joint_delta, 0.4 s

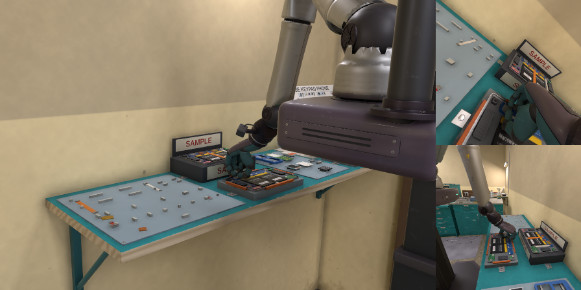R joints 32 62 8 111 -23 -28 -5, 495 -134 15, 1 0 -100, 100 -1 1, 0, tips 17 36 103, 19 58 105, 6 43 74, -10 40 66, -21 39 60. Torso joints 828. Base. Camera -255 677 355, 70 -68 -21, -69 -72 3

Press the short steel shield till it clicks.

R502490502504497512502501t504524486i504479488m500500496r500500496l501500497 T498 B500500500
